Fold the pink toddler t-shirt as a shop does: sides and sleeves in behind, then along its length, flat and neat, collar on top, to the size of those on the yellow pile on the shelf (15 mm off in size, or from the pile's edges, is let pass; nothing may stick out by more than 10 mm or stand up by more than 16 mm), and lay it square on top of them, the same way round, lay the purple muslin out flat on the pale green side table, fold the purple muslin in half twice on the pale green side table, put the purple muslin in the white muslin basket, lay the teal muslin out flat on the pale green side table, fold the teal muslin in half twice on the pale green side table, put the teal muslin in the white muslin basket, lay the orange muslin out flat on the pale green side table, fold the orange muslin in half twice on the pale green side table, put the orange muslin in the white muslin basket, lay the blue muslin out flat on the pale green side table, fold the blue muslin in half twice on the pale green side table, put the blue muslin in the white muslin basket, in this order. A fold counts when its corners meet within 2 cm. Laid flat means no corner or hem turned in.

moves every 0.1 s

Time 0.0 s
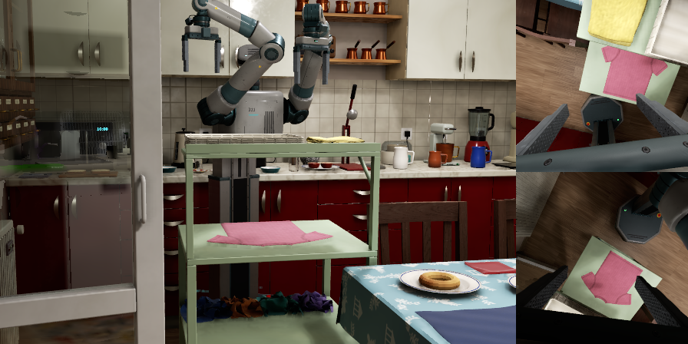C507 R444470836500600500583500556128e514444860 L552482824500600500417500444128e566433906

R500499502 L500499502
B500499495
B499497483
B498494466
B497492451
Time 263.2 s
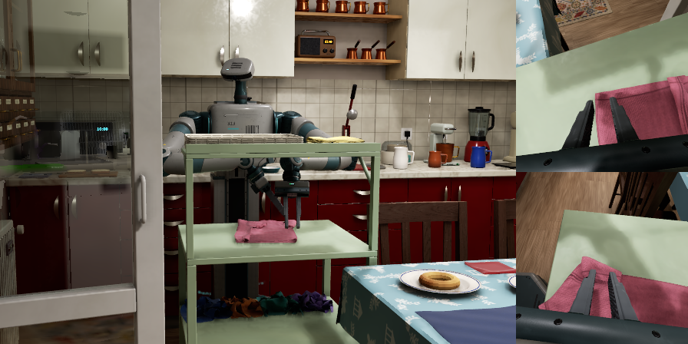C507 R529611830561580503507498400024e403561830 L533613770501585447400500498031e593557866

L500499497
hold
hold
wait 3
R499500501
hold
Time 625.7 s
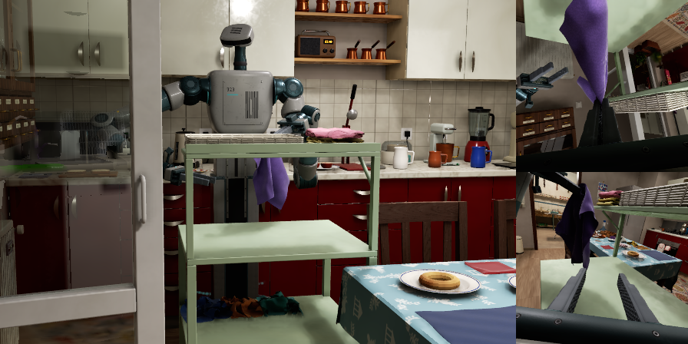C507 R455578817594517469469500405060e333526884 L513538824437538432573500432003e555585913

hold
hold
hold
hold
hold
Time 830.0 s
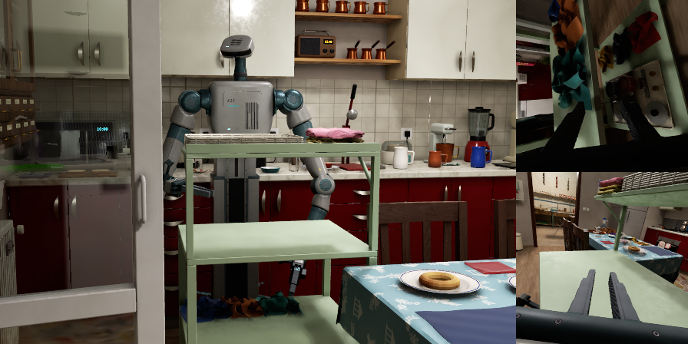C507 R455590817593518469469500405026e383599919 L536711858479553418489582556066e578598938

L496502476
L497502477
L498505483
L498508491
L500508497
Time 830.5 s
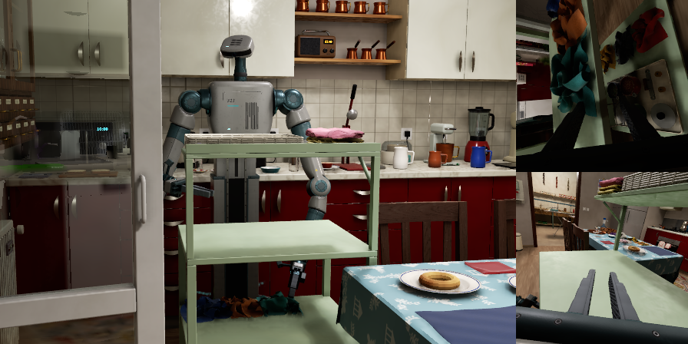C507 R455590817593518469469500405026e383599919 L535713851478553418489582556066e572599932

hold
L501501500
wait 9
L500499500
hold
hold
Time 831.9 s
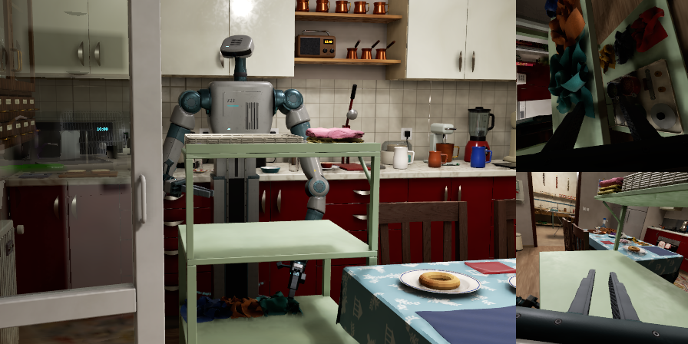C507 R455590817593518469469500405026e383599919 L535713851479553418489582556066e570599931

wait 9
L500500501
L499500505
L498500509
L498500513
L498499514
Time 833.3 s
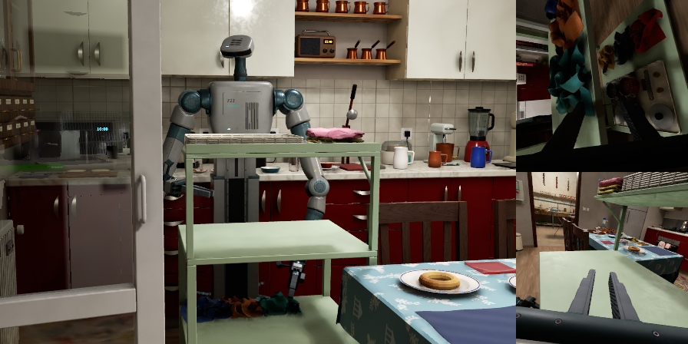C507 R455590817593518469469500405026e383599920 L535714853479553418489582556066e571600933

L498500514
L497500515
L496500514
L497499514
L498499510
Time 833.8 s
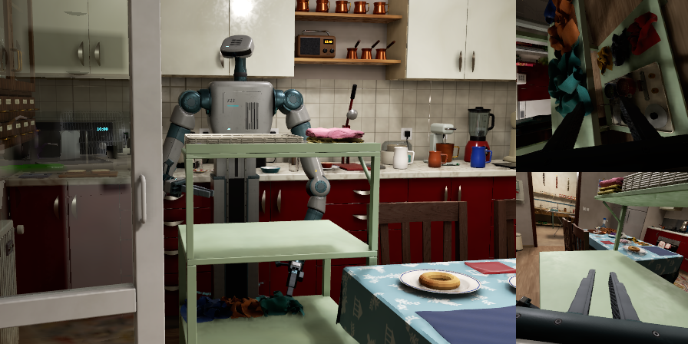C507 R455590817593518469469500405026e383599919 L534714859479553418489582556066e572600936

hold
hold
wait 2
L500500502
L499499503
L499496503
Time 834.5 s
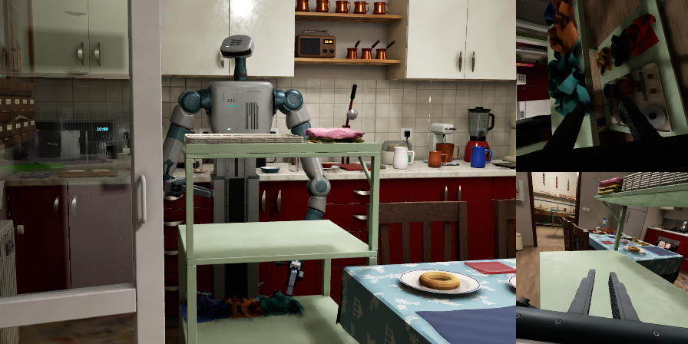C507 R455590817593518469469500405026e383599919 L533713860479553418489582556066e573600937

L500492502
L501488500498500500500
L502486498496500500500
L502485496493500499500
L503486496493500499500
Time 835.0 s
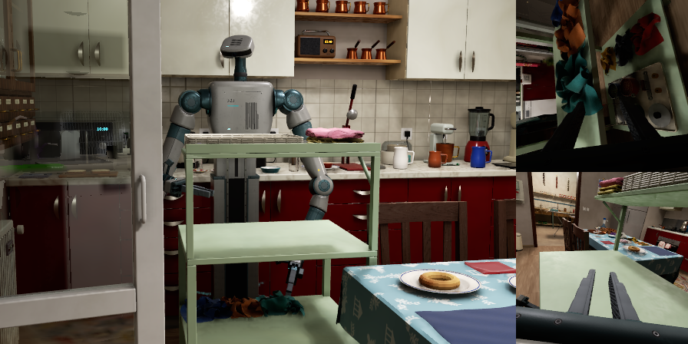C507 R455590817593518469469500405026e383599919 L534709860479550416489585552066e576599939

L502489497494500499500
hold
hold
hold
hold
L500499500500500500492
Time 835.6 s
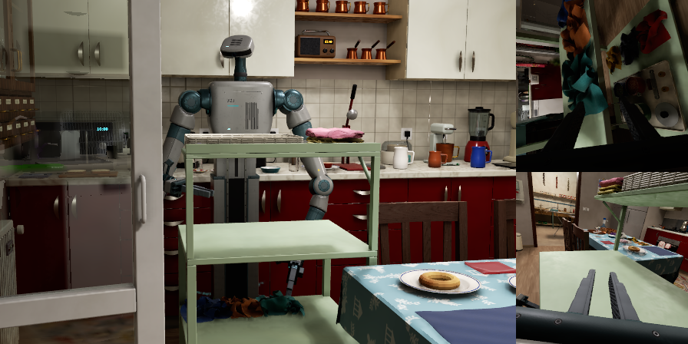C507 R455590817593518469469500405026e383599919 L534707859479546414490587549066e576599940

hold
L500499500500500500492
hold
L500499501500500500492
hold
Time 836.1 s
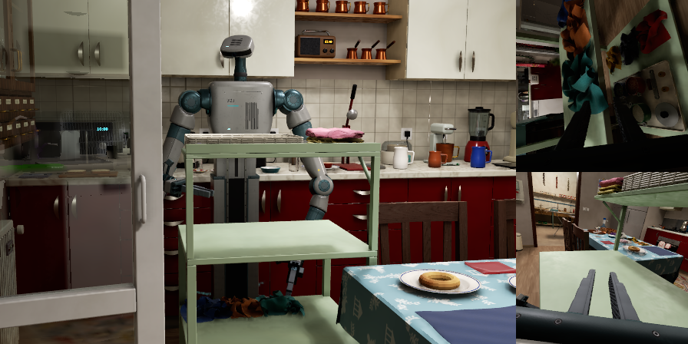C507 R455590817593518469469500405026e383599919 L534707859479546414490586549043e576599940

L500499501500500500492
hold
L500500500500500500492
hold
L500499500500500500492
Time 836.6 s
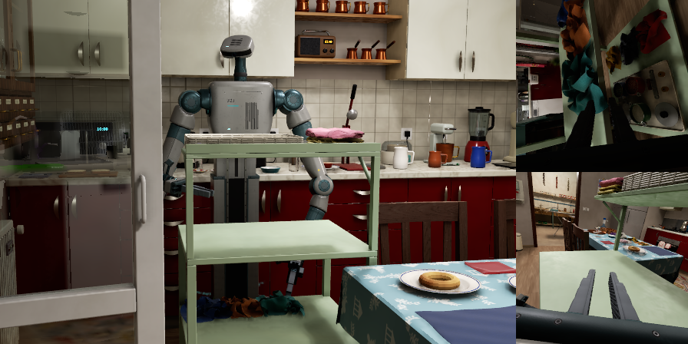C507 R455590817593518469469500405026e383599919 L534707859479547414490586549019e576599940

hold
L500499501500500500492
hold
L500500501500500500495
hold
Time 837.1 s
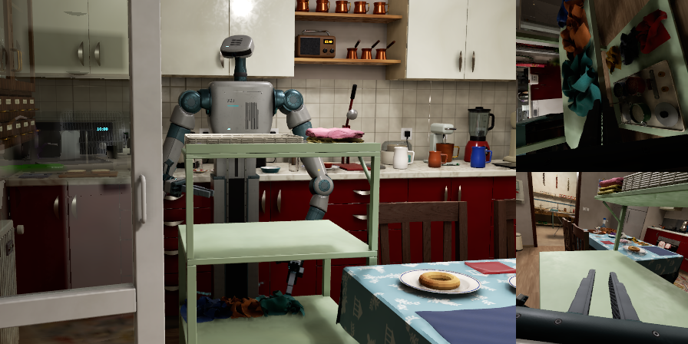C507 R455590817593518469469500405026e383599919 L534707859479547414490586549003e576599940

L500499501500500500497
hold
L500501502
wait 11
R500497501 L500499501
R500490501e500491499 L500493501e499491499
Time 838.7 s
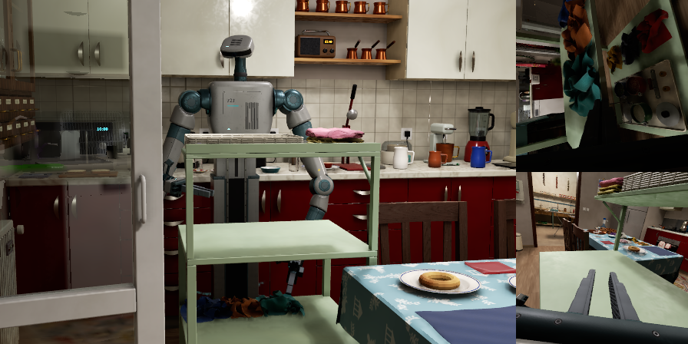C507 R455590817593518469469500405026e383599919 L534706859479546414490587549002e577599940

R500481501e500482499 L500483501e499482499
R500472501e500474498 L500474501e499474499
R500470501e500471498 L500469501e501471500
R500472501e501471499 L500471501e498472499
R500478501e501477499 L500478501e496478498
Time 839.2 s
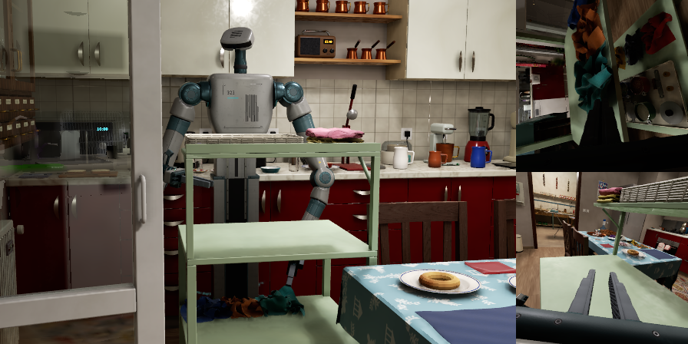C507 R455580817593518469469500405026e383590919 L534696859479547414490586549002e577590940

hold
hold
hold
hold
L504488501502500500500
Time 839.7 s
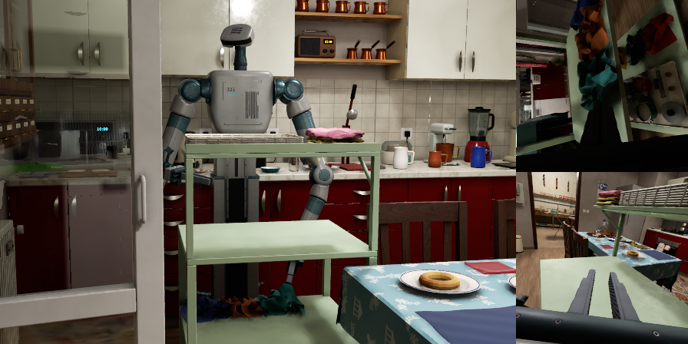C507 R455578817593518469469500405026e383587919 L534695859479547414490586549002e576586939

L506477503503500501500
L508468504505500501500
L508464504505500502500
L508463504505500502500
L508463504505500502500
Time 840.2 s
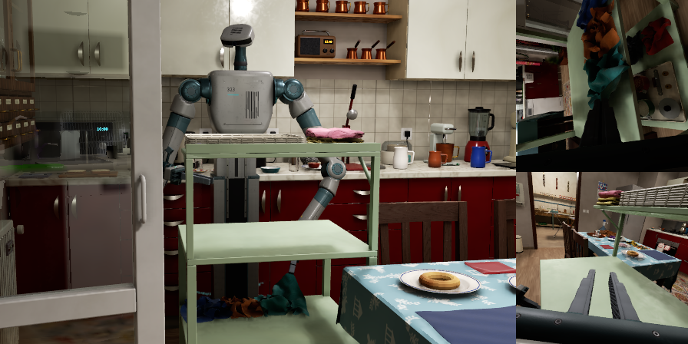C507 R455578817593518469469500405026e383587920 L537682860479553418488582556002e591580945

L505461508506500502500
L502458512508500502500e539474507
L499455516510500501500e539472503
L498454518510499501500e537470498
L497455519511499501500
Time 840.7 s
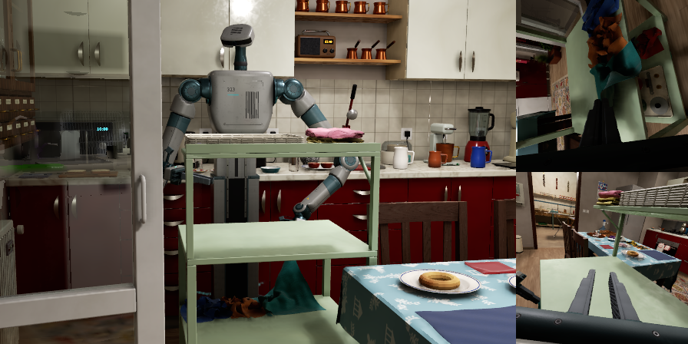C507 R455578817593518469469500405026e383587920 L538665865480562424486575565002e607570948

L497455519511499502500
L497455520511499502500
L497455519511500502500
L495455514511499501500
L493455508511499500500
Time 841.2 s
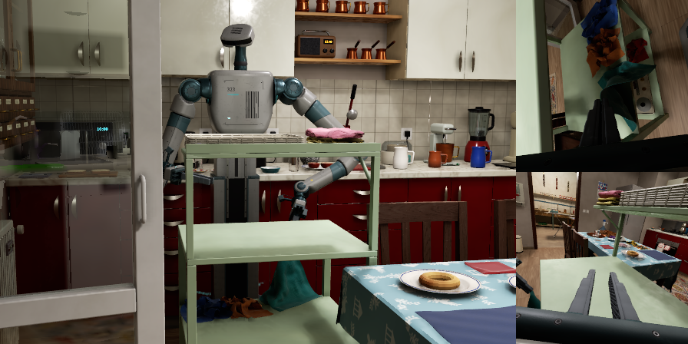C507 R455578817593518469469500405026e383586920 L537647872479572434484564575002e618558946

L491455503511499500500e513481475
L490455501511499500500e511482472
L489455501511499500500e508484471
R500499501 L490455501511498500500e505485471
L490455501511498499500
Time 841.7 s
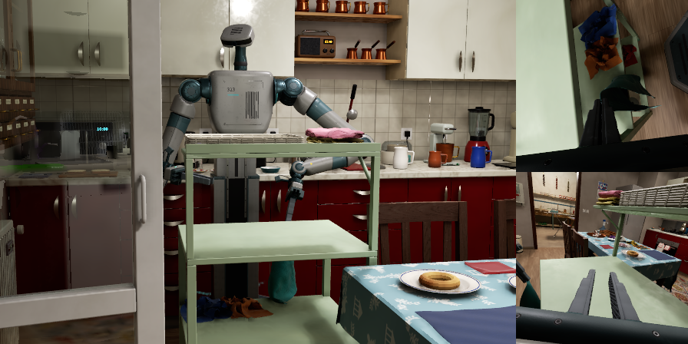C507 R455578817593518469469500405026e383587920 L533630873481582446482551584002e623551936

L490457501511499499500
L492469502
L496483501505500500500
L498494501
hold
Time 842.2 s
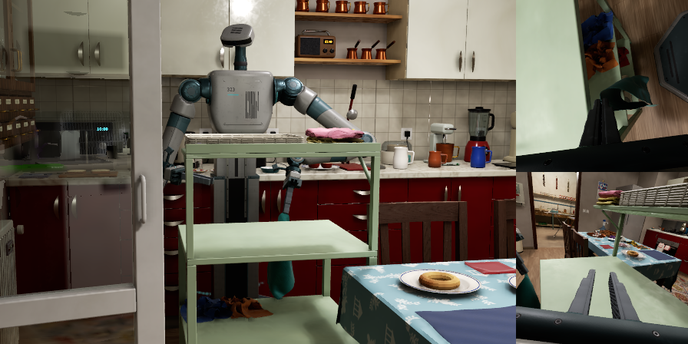C507 R455578817593518469469500405026e383587920 L531620873481586453482544588002e623548928

hold
hold
hold
hold
hold
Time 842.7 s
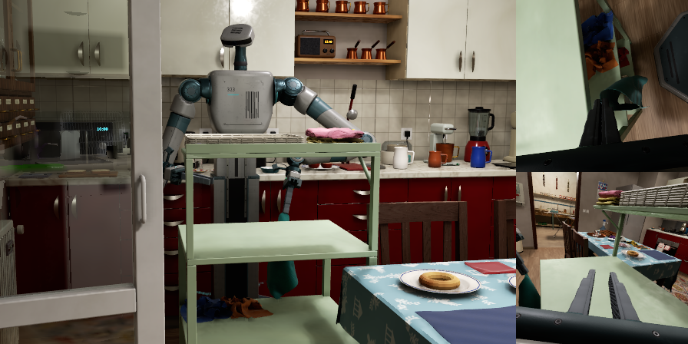C507 R455578817593518469469500405026e383587920 L531620873481586453482544588002e623548928

hold
hold
hold
hold
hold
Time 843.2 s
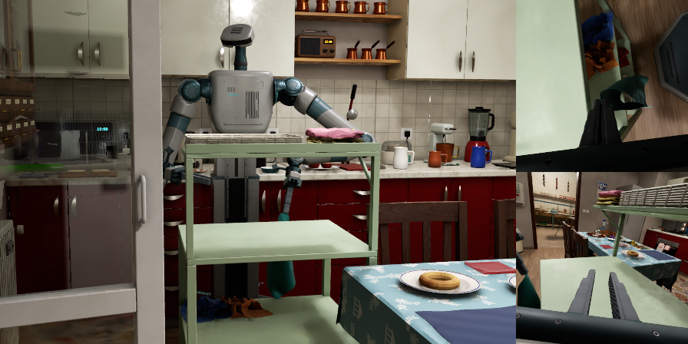C507 R455578817593518469469500405026e383587920 L531620873481586453482544588002e623548928

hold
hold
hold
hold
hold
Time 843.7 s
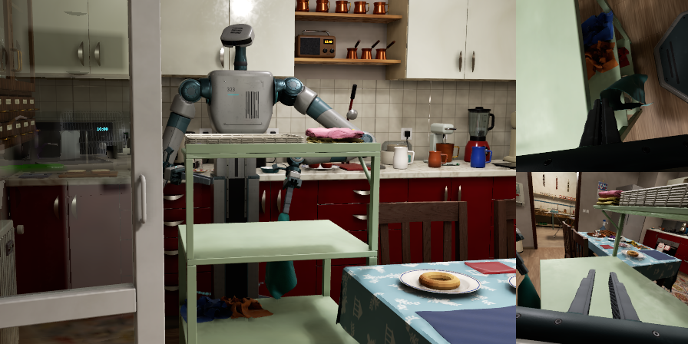C507 R455578817593518469469500405026e383587920 L531620873481586453482544588002e623548928

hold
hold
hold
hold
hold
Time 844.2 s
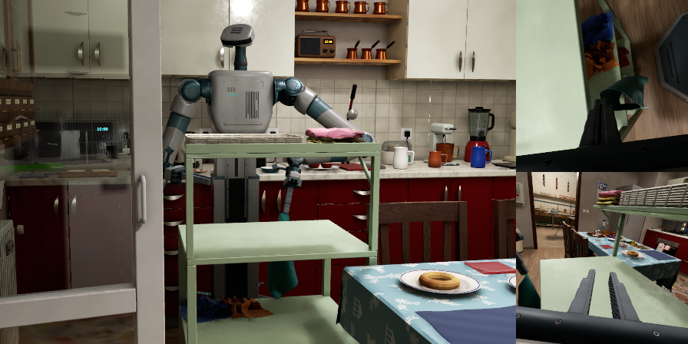C507 R455578817593518469469500405026e383587920 L531620873481586453482544588002e623548928

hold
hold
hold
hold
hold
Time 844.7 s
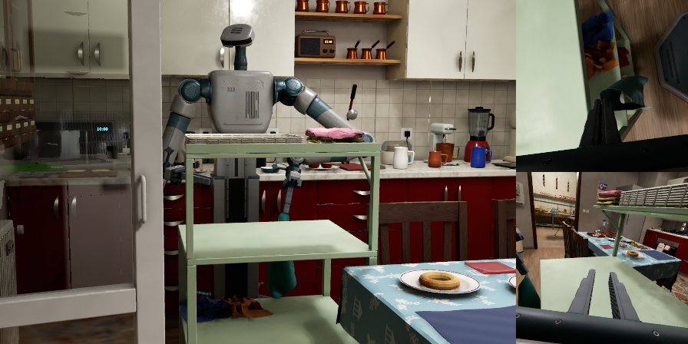C507 R455578817593518469469500405026e383587920 L531620873481586453482544588002e623548928

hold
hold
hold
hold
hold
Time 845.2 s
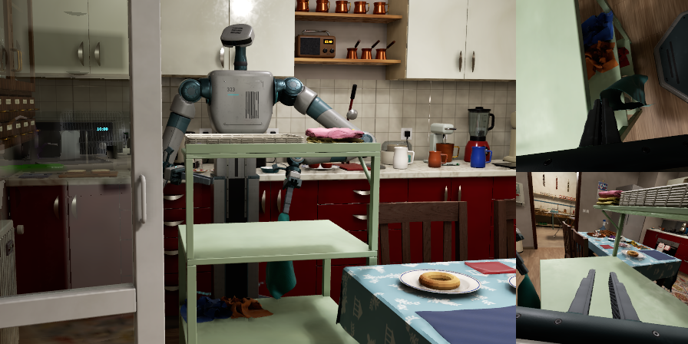C507 R455578817593518469469500405026e383587920 L531620873481586453482544588002e623548928

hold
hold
L493487495502499499500
L486473490505499499500
L479462485507499499500
L478458483508499498500
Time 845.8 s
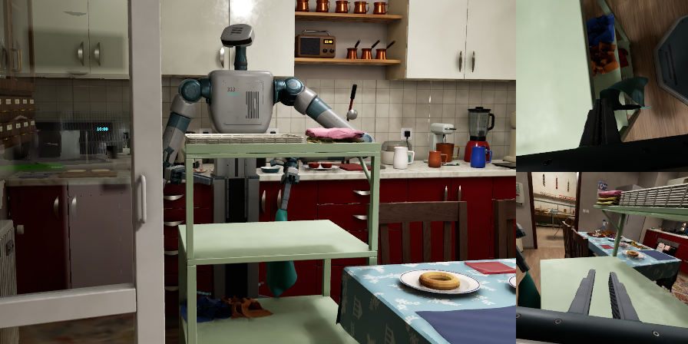C507 R455578817593518469469500405026e383587920 L527614870482588456481541589002e621548921

L477457483509499498500
L477456484509499498500e477489442
L477457484509499499500
L479457484508499499500
L483456482506500499500
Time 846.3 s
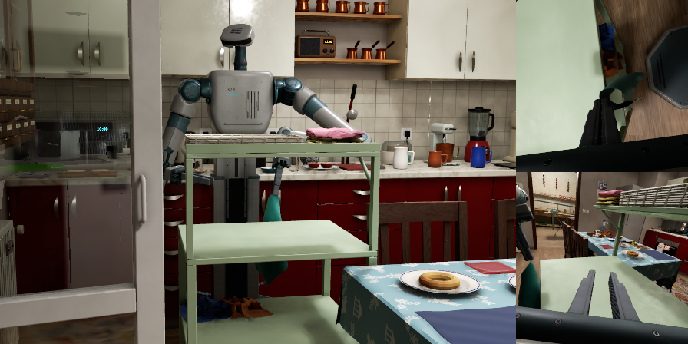C507 R455578817593518469469500405026e383587920 L518597863485593467480530593002e611544899

L488454480504500499500
L492453478502500499500
L493453478502499499500
L494453478
L493453478502500499500
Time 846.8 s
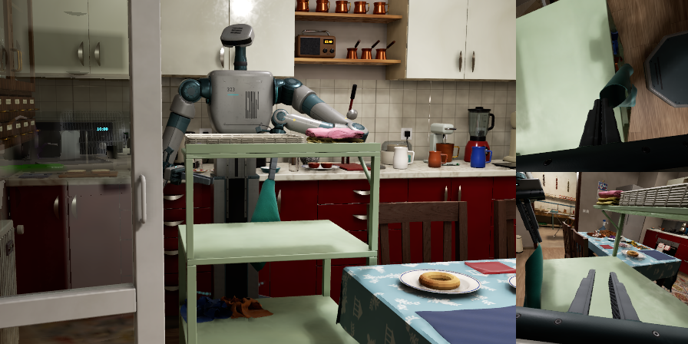C507 R455578817593518469469500405026e383587920 L514579854486595471480526594002e605534884

L494453478
L494452477501500499500
L494453478501500499500e491453471
L494452478501499499500e492448472
L495452477502499499500e494449476
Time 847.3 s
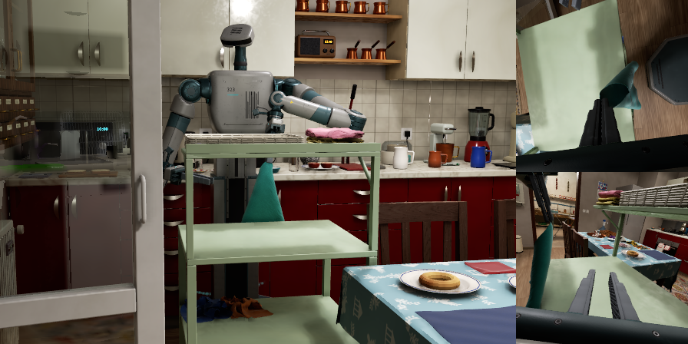C507 R455578817593518469469500405026e383587920 L512560845488595472481525595002e601519872

L496451476
L497451476502500500500
L498451476e495457487
L498451476501500501500e498451490
L498450475501500501500
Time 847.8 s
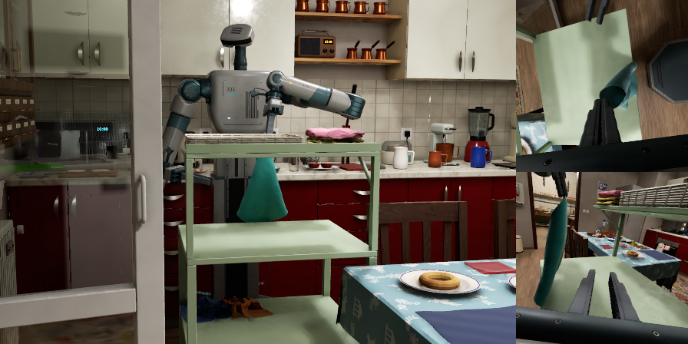C507 R455578817593518469469500405026e383586920 L510541834488596475480523595002e598500865

L498450475
L498453476
L499466483
L499481491500500500500
L500492498
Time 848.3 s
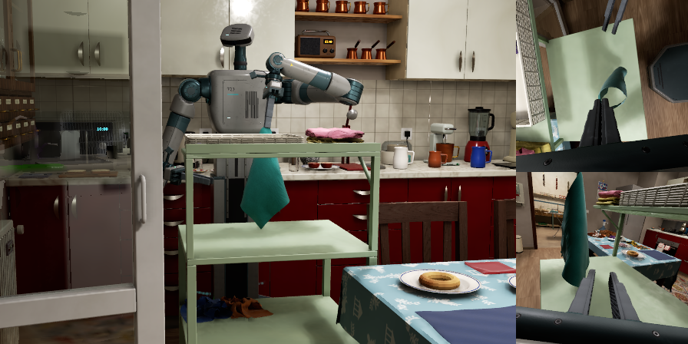C507 R455578817593518469469500405026e383586920 L509525826487596476480521596002e595488862

hold
hold
hold
hold
hold
